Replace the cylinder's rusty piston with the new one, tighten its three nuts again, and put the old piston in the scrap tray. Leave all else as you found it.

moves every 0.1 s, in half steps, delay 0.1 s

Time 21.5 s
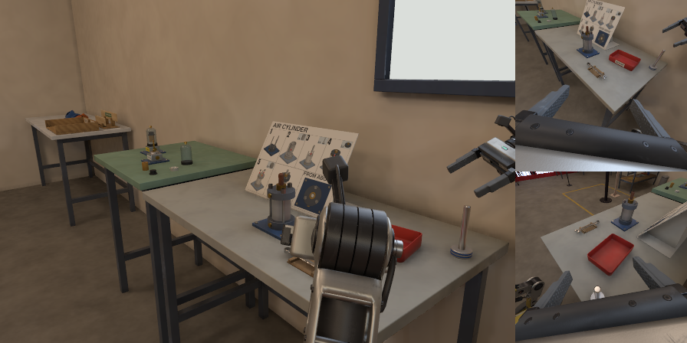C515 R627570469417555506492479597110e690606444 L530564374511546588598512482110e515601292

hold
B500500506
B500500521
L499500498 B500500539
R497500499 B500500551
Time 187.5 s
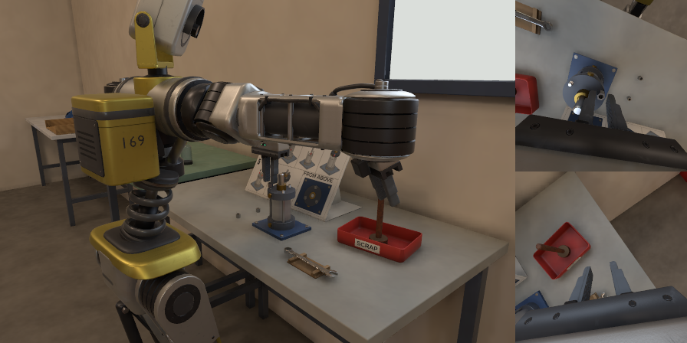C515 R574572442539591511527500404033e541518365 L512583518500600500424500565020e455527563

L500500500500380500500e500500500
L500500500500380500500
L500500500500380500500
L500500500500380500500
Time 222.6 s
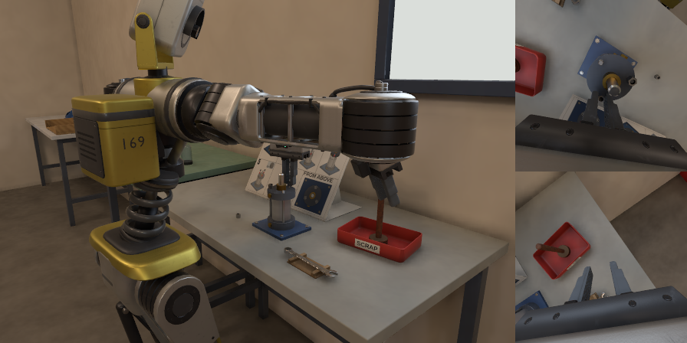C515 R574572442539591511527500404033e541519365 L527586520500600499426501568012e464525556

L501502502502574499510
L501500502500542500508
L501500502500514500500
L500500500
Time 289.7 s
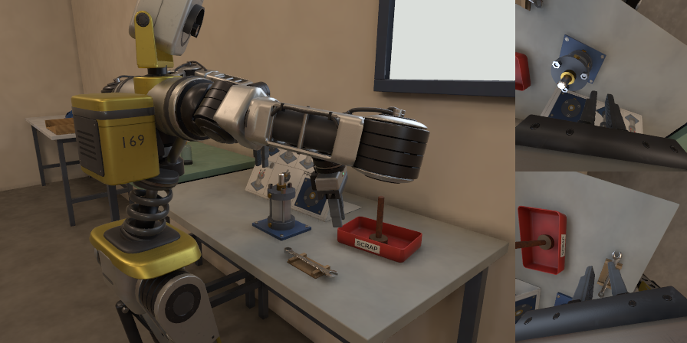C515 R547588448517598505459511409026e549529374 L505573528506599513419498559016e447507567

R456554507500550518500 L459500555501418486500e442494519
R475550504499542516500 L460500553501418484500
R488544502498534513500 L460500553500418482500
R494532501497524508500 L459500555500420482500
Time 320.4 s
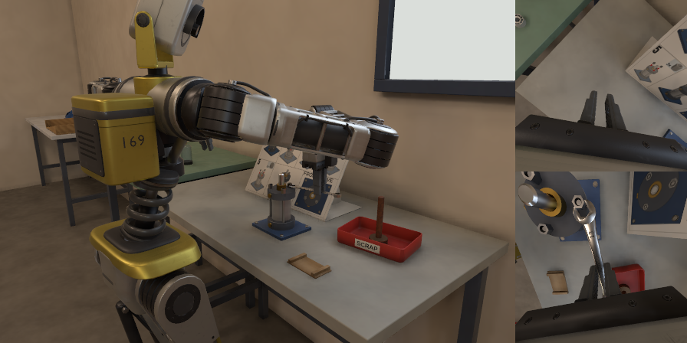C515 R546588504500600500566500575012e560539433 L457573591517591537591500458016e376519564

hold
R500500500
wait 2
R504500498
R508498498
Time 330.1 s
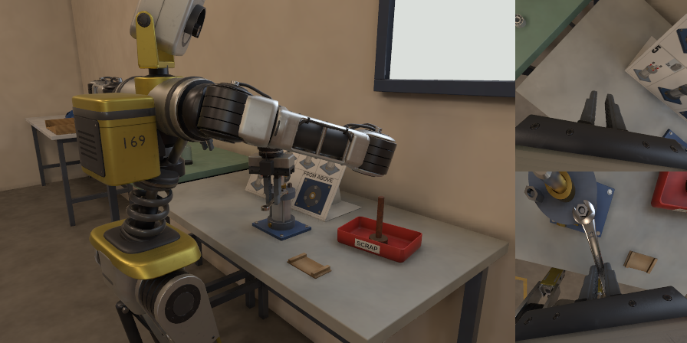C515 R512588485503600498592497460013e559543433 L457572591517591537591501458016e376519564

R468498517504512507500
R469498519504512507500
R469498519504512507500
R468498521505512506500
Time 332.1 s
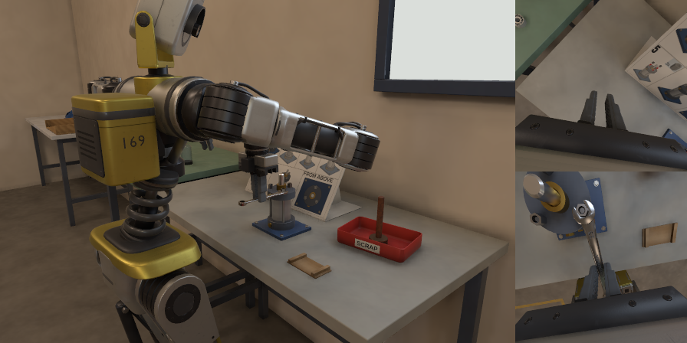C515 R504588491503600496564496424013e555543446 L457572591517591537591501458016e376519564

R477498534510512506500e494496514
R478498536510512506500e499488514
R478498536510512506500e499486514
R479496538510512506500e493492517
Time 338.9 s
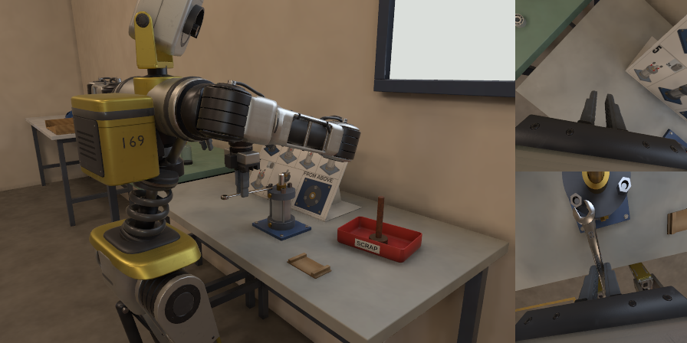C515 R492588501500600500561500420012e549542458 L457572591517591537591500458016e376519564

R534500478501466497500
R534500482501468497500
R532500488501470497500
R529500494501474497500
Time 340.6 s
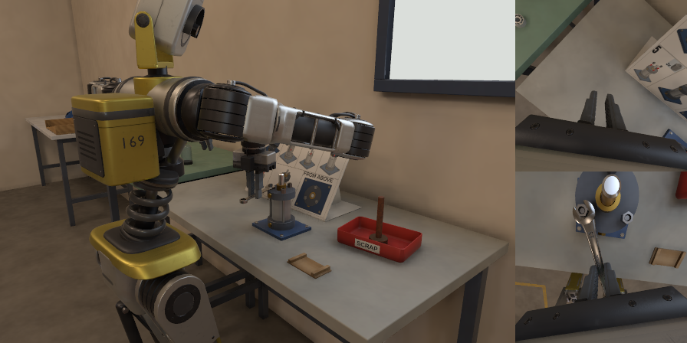C515 R500588498500600499583499445012e554539450 L457572591517591537591500458016e376519564

R462500540503560501500
R463500551503568501500
R466500561503574501500
R474500570505578502500
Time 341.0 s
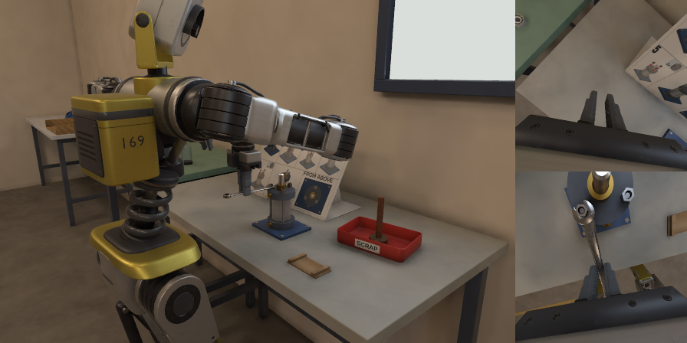C515 R493588504501600499556498417013e548541460 L457572591517591537591500458016e376519564

R483498575505578502500
R493498572504570500500
R500498565506560499500
R506498555506550499500
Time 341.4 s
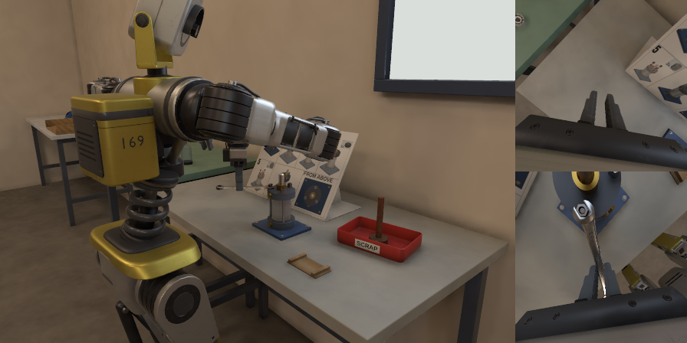C515 R489588518500600497499497400012e540543468 L457572591517591537591500458016e376519564

R508498545506538499500
R507498526
R504498507508504498500
R504498503
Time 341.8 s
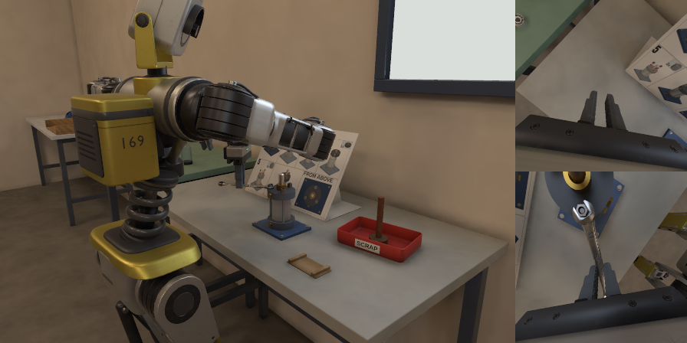C515 R489588522500600498479498402013e537544471 L457572591517591537591500458016e376519564

hold
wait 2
R504500507502504499500
R505500513502506499500
R507500517502508499500
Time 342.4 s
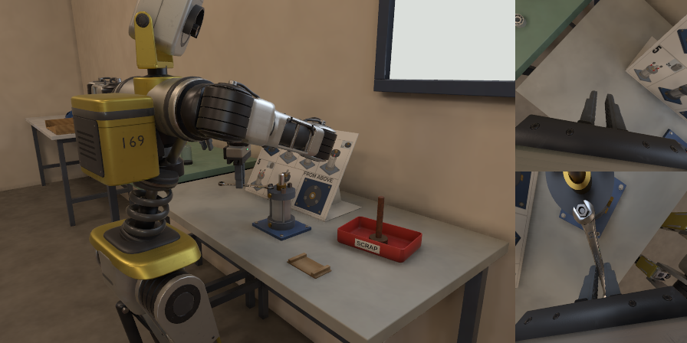C515 R489588522500600500479500402012e538544470 L457572591517591537591500458016e376519564

R507498521502510499500
R509498525504512500500
R509498527504512500500
R510498528506512499500
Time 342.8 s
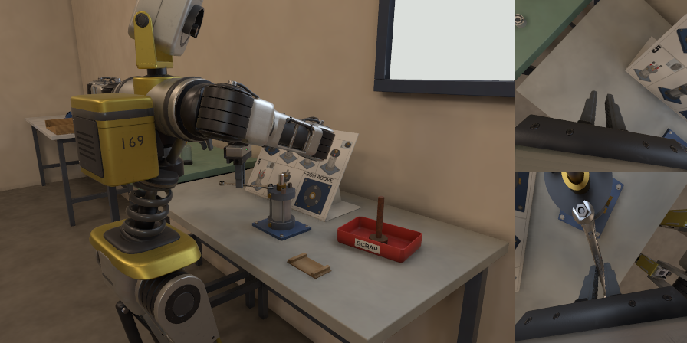C515 R489588523500600498475498403013e537544471 L457572591517591537591500458016e376519564

R510498528506514499500
R512498527506514499500
R512498527505514497500
R512500527505514497500
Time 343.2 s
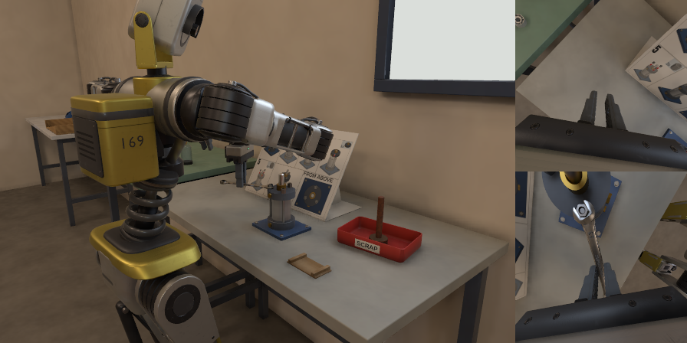C515 R490588525499600498467497406012e536544472 L457572591517591537591500458016e376519564

R513498529506514499500
R515498528506514499500
R515498528507514496500
R515500528507514496500
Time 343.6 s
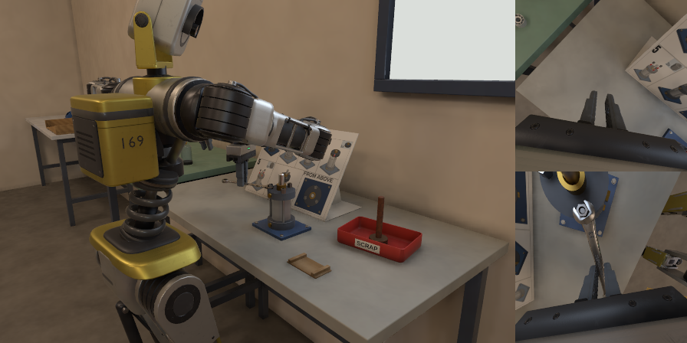C515 R490588527499600497459497409012e535544473 L457572591517591537591500458016e376519564

R517498527507514496500
R517498527505514497500
R517498527505514497500
hold
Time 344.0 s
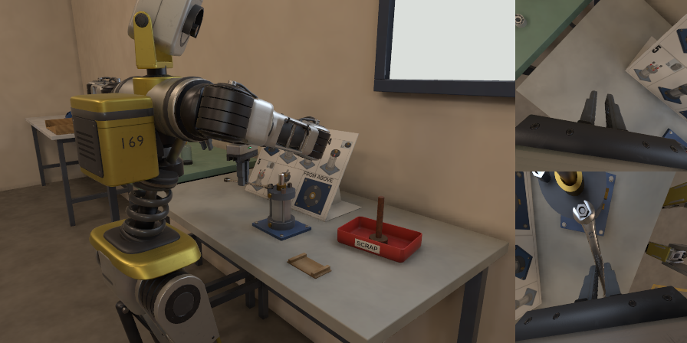C515 R491588529499600497452497413012e534544473 L457572591517591537591500458016e376519564

hold
hold
R509498513507498496500
R505498506508494498500
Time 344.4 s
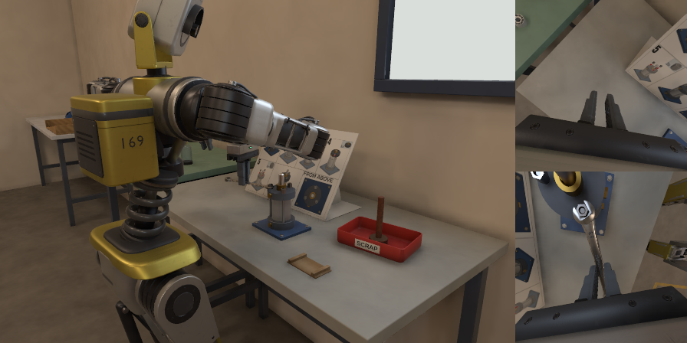C515 R492588529499600497449497414012e534544473 L457572591517591537591500458016e376519564

R499498498506490499500
R496500493504490498500 L501502502
R496500493502492499500
R498500496500496500500
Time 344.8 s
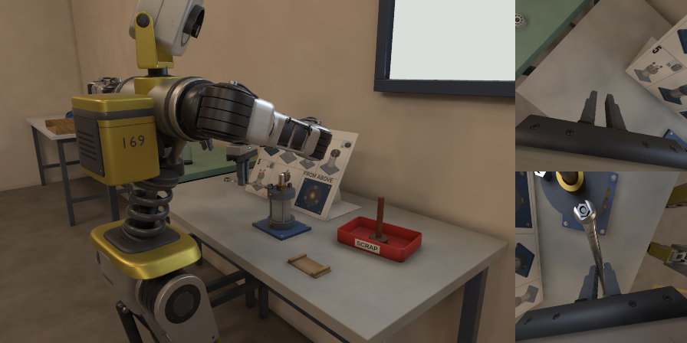C515 R491588528500600500454500411013e535544472 L457573591517591537591500458016e376519564

hold
hold
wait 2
R496500500
R491500500
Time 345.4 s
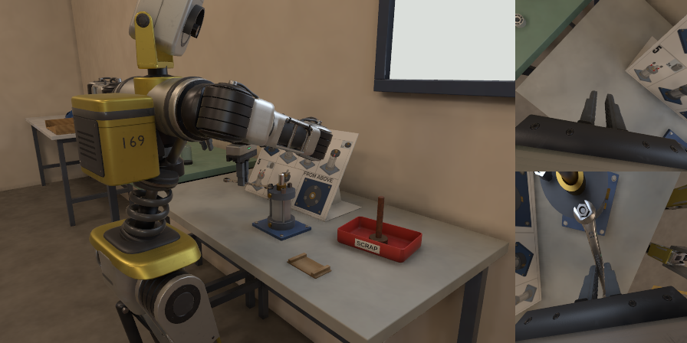C515 R491588528500600500455500411012e535544472 L457573591517591537591500458016e376519564

R489500501
R489500501
R488500502
R488500502
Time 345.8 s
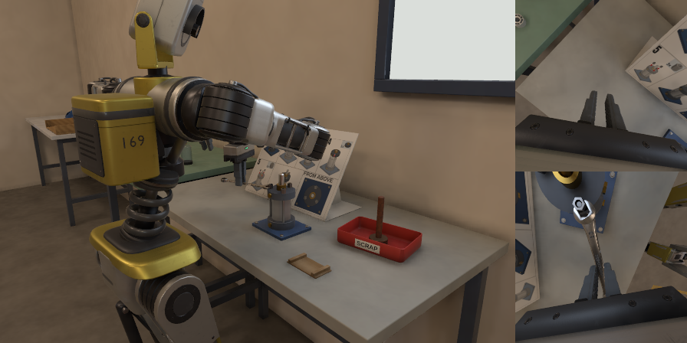C515 R489588528500600500455500411012e534544473 L457573591517591537591500458016e376519564

R492498502
hold
hold
R500500500
R496500500
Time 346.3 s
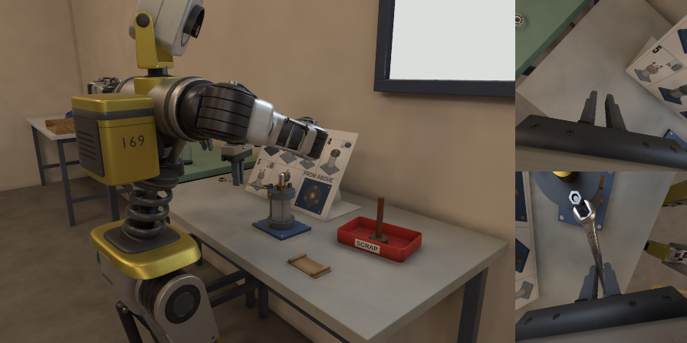C515 R487588529500600500455500411012e533544474 L457573591517591537591500458016e376519564

R490500503
R490500503
R493500499500498500500
R493500490500490500500
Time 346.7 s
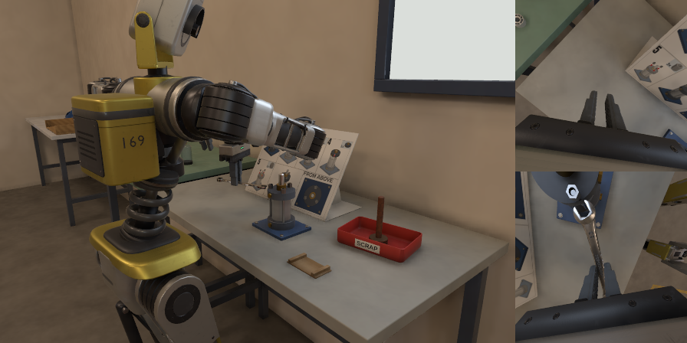C515 R486588529500600500455500411012e532544475 L457573591517591537591500458016e376519564

R492500480500478500500
R491500466500464500500
R494500454500452500500
R498500449500450500500
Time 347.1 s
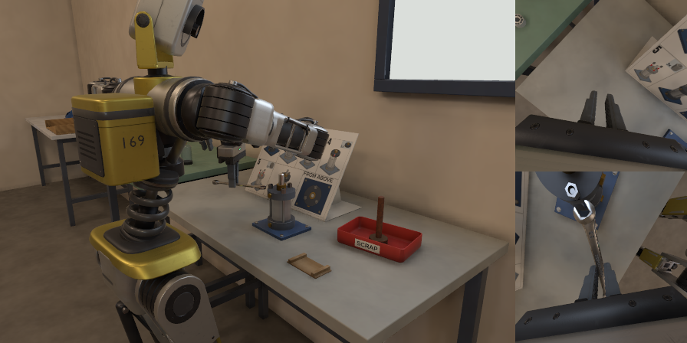C515 R484588523500600500475500403012e534544473 L457573591517591537591500458016e376519564

R500500453498454501500
R500498466498468501500
R502498483499482498500
R503500494499492498500
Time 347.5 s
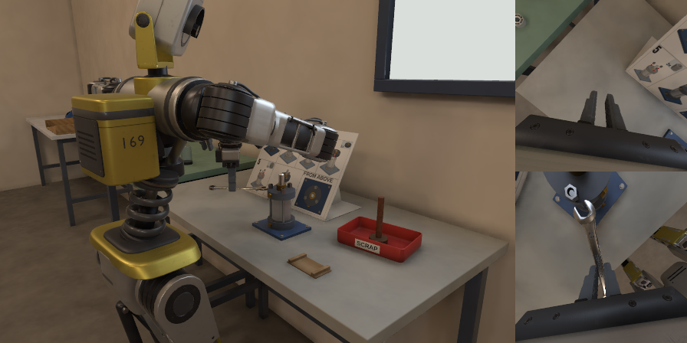C515 R484588515500600500504500400012e539544469 L457573591517591537591500458016e376519564

hold
hold
hold
R502498504
R505498506
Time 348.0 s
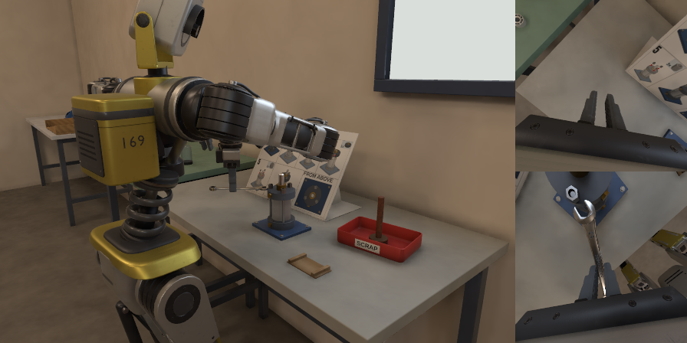C515 R484588514500600500506500400012e539544469 L457573591517591537591500458016e376519564

R508500503
R512500496500498500500
R514500484500484500500
R515498472500470500500
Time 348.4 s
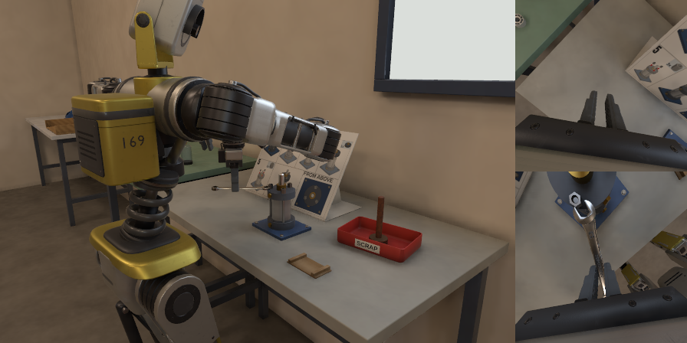C515 R486588514500600500508500400012e540544468 L457573591517591537591500458016e376519564

R517500464500466500500
R518500466499466498500
R520500469499466498500
R522500473499468498500
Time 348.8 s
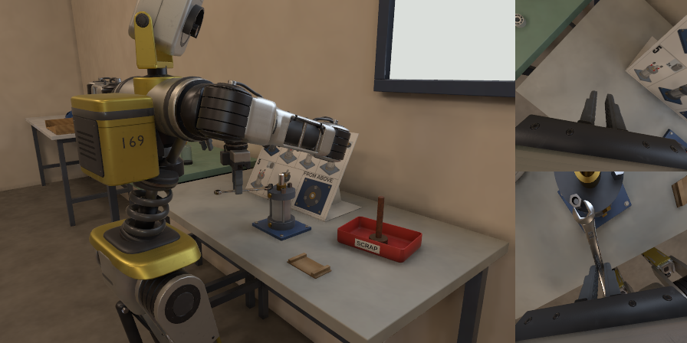C515 R488588508499600500532501405012e544543463 L457573591517591537591500458016e376519564

R522502482500474496500
R520502492500482496500
R513500500499492498500
R510500506500496500500
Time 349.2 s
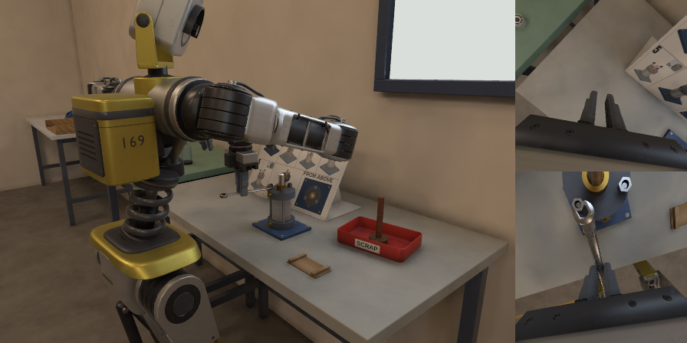C515 R492588504500600500552500415012e548542460 L457573591517591537591500458016e376519564

R508500507500496500500
R508498503500494500500
R504498500499494498500
hold
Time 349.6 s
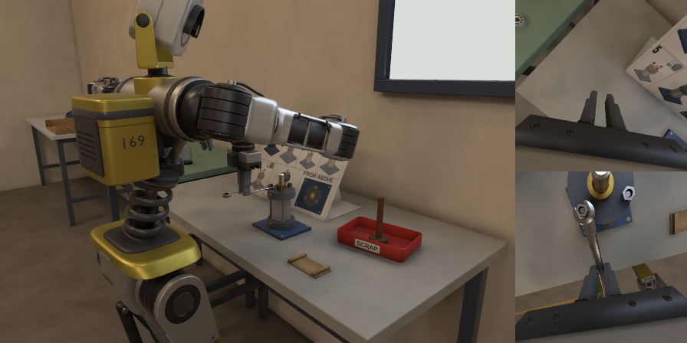C515 R493588505499600500555500417012e548541459 L457573591517591537591500458016e376519564

hold
R500500504502502499500
R497500508502506499500
R494500510500508500500
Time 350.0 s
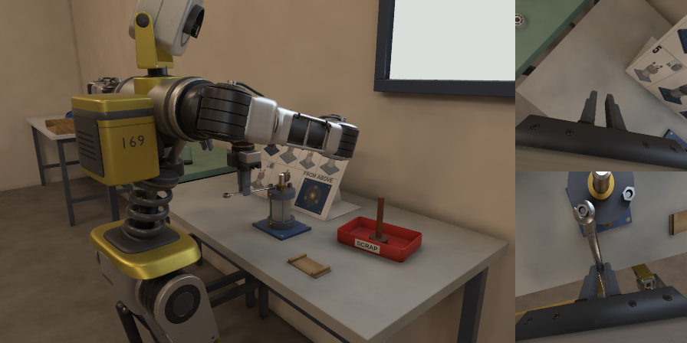C515 R493588505500600500555500417012e548541459 L457573591517591537591500458016e376519564

R495498512500506500500
R493498513501504502500
R492500515503506501500
R492500520503506501500
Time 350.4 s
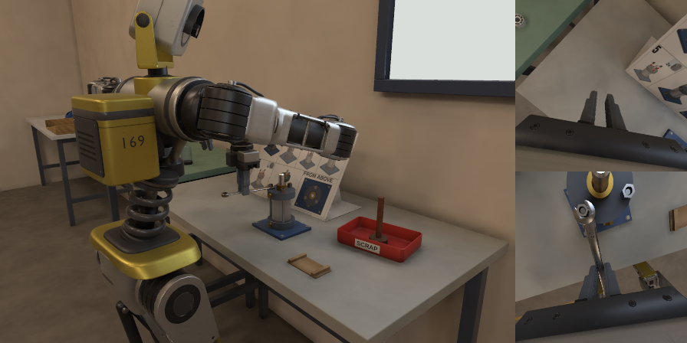C515 R492588506501600498550498414012e547541461 L457572591517591537591500458016e376519564

R490498523504508503500
R487498527505512502500
R486498530506514503500
R487498532506514503500
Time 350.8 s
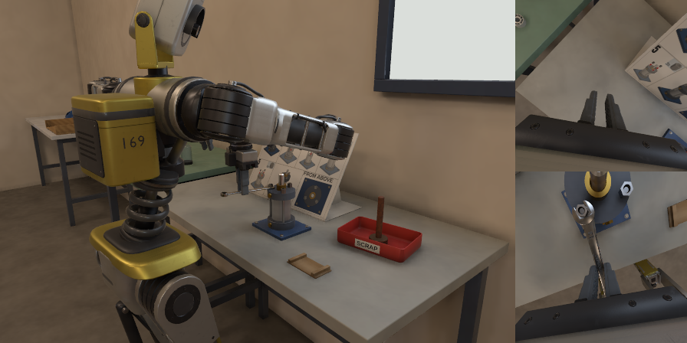C515 R492588506501600497546497412013e546541462 L457572591517591537591500458016e376519564

R487498532508514503500
R488498533508514503500
R488498533508514503500
R489498535508514503500
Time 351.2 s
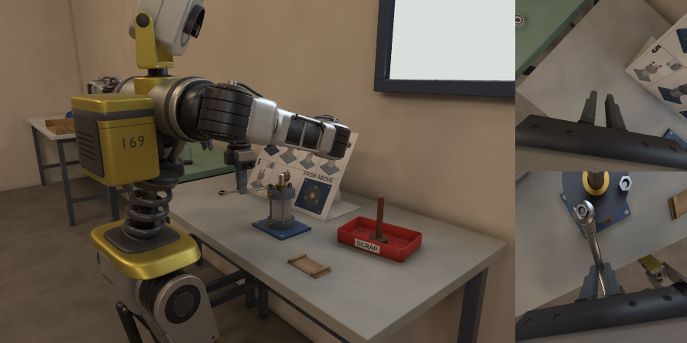C515 R491588509501600497537496407013e544542464 L457572591517591537591500458016e376519564

R491498534508516503500
R491498534508516503500
R492498536508514503500
R494498535508514503500
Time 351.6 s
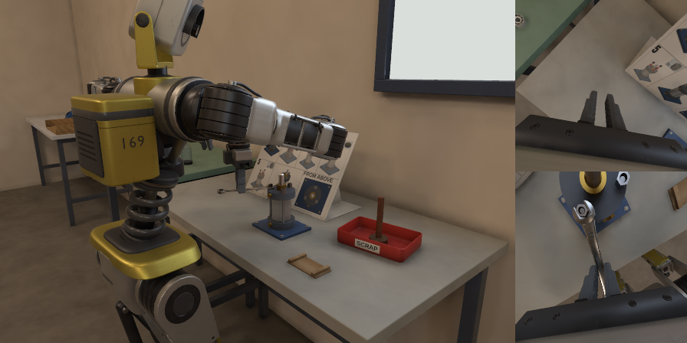C515 R490588511501600496528496404013e543542466 L457572591517591537591500458016e376519564

R494498535508514503500
R494498537508516503500
R494498537510516502500
R496498536510514502500
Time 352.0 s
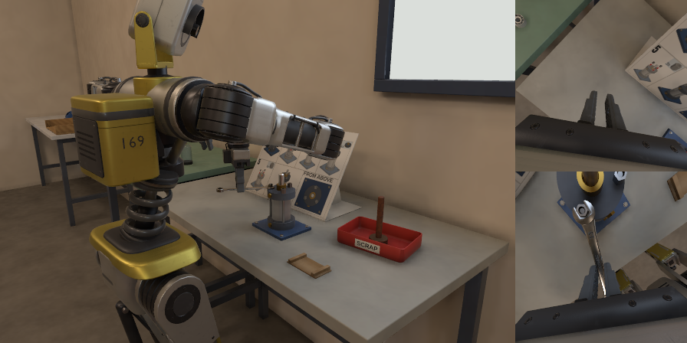C515 R489588513501600496518496402013e541542467 L457572591517591537591500458016e376519564

R497498538510514502500
R498498539510516502500
R498498539509516500500
R500498538509516500500
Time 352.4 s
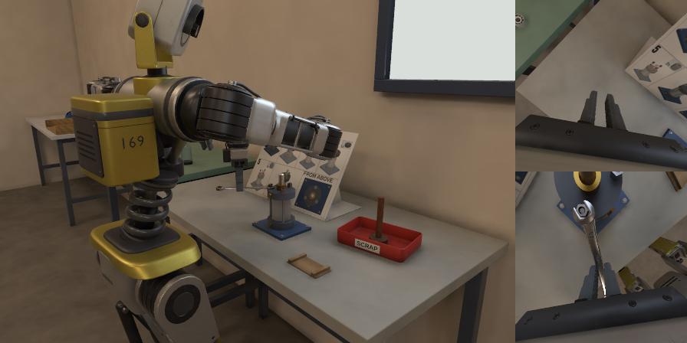C515 R489588515501600496509496400013e540543468 L457572591517591537591500458016e376519564

R500498538509514500500
R503498539510514502500
R503498539510516502500
R504498541509516500500
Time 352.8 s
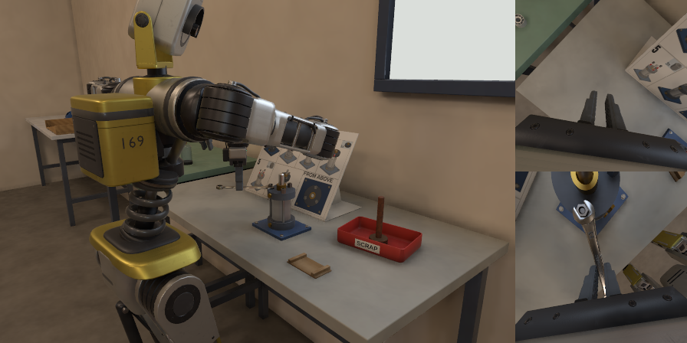C515 R489588517500600496500496400013e539543469 L457572591517591537591500458016e376519564

R505498540509516500500
R505498540511516499500
R507498539511516499500
R508498541511516499500
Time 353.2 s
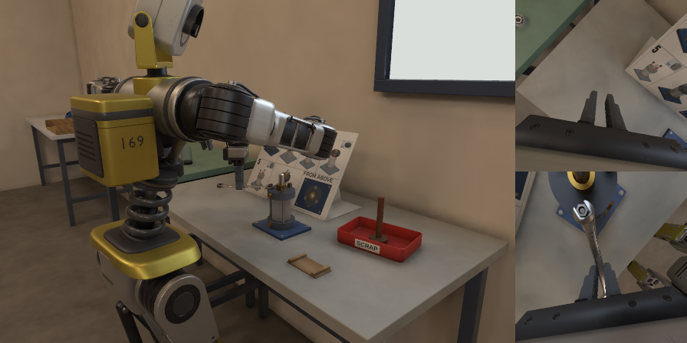C515 R489588520500600496490496401013e538543470 L457572591517591537591500458016e376519564

R510498540511516499500
R510498540511516499500
R511498542511516499500
R512498541510516497500
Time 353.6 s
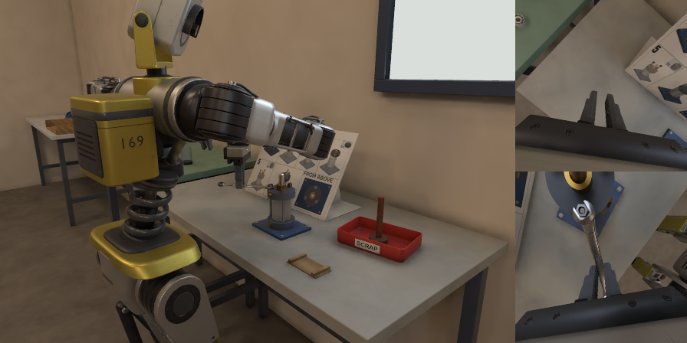C515 R489588522499600496480496402013e537543471 L457572591517591537591500458016e376519564

R512498541510516497500
R514498540510516497500
R515498542510516497500
R517496541510516497500
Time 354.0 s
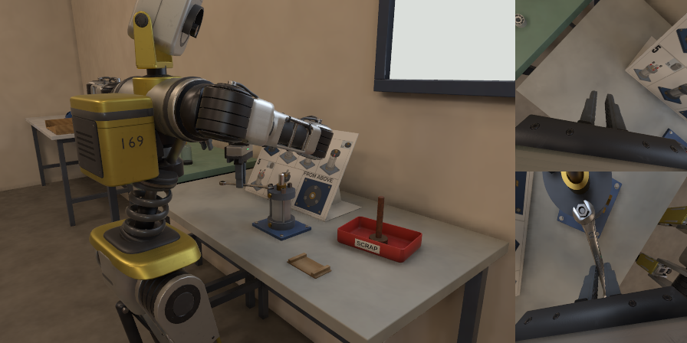C515 R489589524499600495471495404013e536543472 L457572591517591537591500458016e376519564

R517496541510516497500
R519496540510516497500
R520496542510518497500
R521496541512518496500
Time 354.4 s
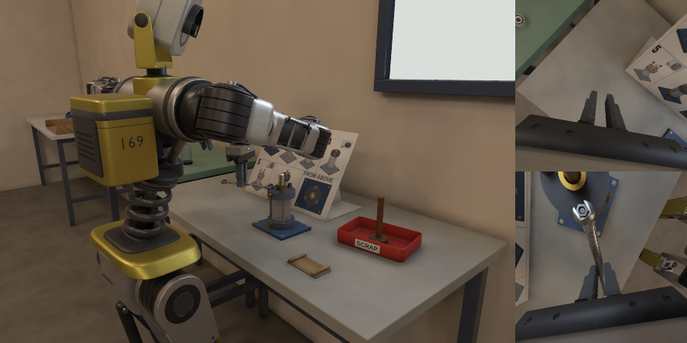C515 R490589526499600495463495407013e535543473 L457572591517591537591500458016e376519564

R523496540512516496500
R523496540512516496500
R526498541509518495500
R524498537509514495500
